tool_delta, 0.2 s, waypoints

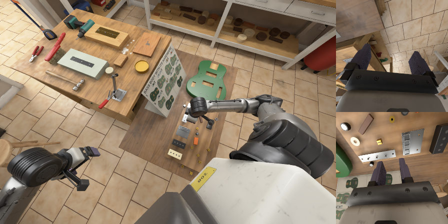R 145 664 206, 0 100 0, -39 0 -92, 34. L -338 494 -31, 0 100 0, -75 0 -66, 94. Base. Camera 809, 0 94 34, 100 0 0

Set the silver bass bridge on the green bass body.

R499507513 L500500500 B500500500
